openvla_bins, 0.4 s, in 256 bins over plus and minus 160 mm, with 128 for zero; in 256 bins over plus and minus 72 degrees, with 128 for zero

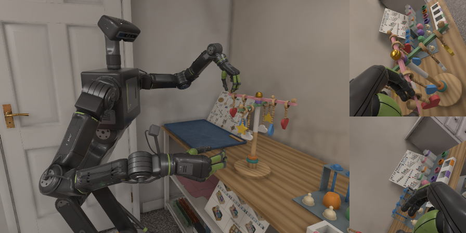R 118 105 686, 67 -20 72, 74 26 -62, 30, tips 15 24 125, 24 69 126, 6 69 125, -10 40 66, -22 39 59. L 284 -142 1196, 6 95 32, -70 -18 69, 24, tips 14 -28 124, 24 -66 125, 6 -66 125, -10 -40 63, -21 -39 58. Base. Camera 1383, 0 -96 -27

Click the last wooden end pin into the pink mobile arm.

128 128 128 128 128 128 81 128 128 128 128 128 128 128 128 128 128 128 128 128 128 128 128 116 124 128 127 127 64 128 128 128 128 128 128 128 128 128 128 128 129 128 128 129 128 128 128
